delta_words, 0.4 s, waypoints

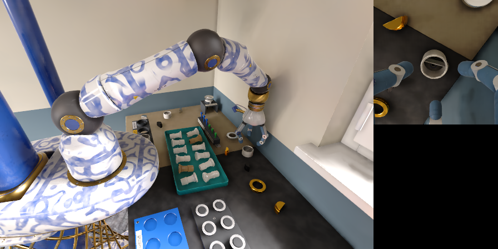R 262 490 660, 0 100 0, 96 0 26, 65, tips 0 -41 146, 35 20 146, -36 21 147. Base. Camera 1354, -1 53 85, 100 3 0

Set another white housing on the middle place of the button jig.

R down 53 near 2 tipaway 0 open 1t500500500i500500500m500500500 B500500500
